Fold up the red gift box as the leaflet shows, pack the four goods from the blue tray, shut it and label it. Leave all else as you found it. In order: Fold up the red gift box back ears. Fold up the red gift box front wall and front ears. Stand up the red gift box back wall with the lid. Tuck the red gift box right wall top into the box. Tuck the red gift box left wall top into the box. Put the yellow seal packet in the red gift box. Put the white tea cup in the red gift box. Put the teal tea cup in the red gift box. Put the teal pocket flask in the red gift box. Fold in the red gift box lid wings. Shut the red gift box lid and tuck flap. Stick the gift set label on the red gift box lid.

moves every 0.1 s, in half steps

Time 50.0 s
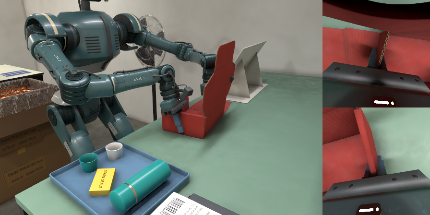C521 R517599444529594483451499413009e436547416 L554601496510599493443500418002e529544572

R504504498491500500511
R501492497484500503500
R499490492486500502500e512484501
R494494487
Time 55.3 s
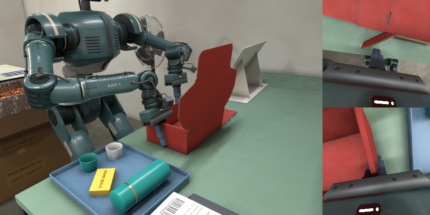C521 R501600422527594480440500420009e417545404 L516590496507598482438490422000e528545579

L558550503500502500500
L583518505499502503500
R501516497 L595496487499500507500
L585494459500500511500
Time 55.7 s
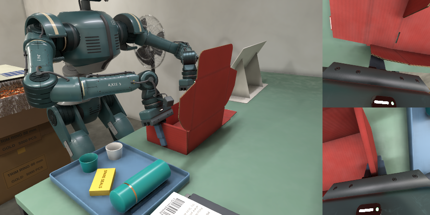C521 R501600422526594479440500420009e417544404 L533597494504598482437488423000e527544581

L562494427500502515500
L536496408499502518500
L501502403499502518500
L467510410502502514500
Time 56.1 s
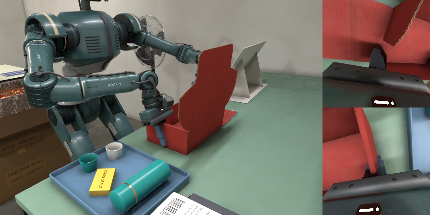C521 R501600422526594479439499421009e417544404 L537597477491598482438481424000e529546563

L437516431502500510500
L419516455
L422516486e494512492
L436512504500500500500e496508506
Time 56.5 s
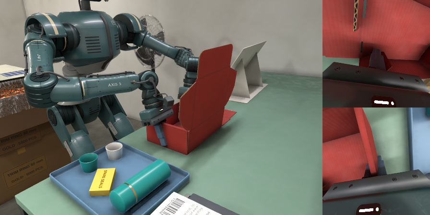C521 R502600422526594479440499420009e417544404 L522599469488598483439479424000e527549553

L466508508
hold
L500502500
L502494499502500499500
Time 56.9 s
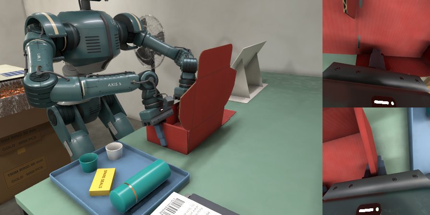C521 R502600422526594480440500420009e417544404 L519600470488598483439479424000e527550555

L503456501502500495500
L504414500502500490500
L518398505501500487500
L536408513503500486500
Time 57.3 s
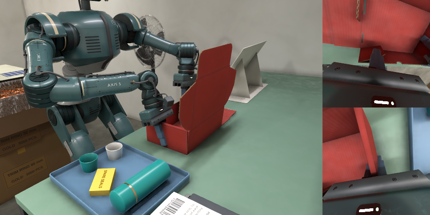C521 R502600422527594480440500420009e417544404 L522583471496599484438485423000e529544553

L568446525503498486500
L594482535501498487500
L608504542501498487500
L607508545501500488500
